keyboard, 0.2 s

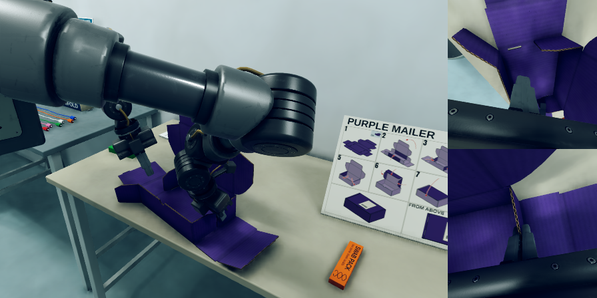R 2 525 642, 32 89 34, 73 0 -68, 3. L -208 453 748, 34 94 -3, 87 -30 40, 0. Base. Camera 567, 1 45 89, 100 -2 0

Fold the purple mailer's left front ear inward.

L> a35 r1 s19 i2 e7 l1
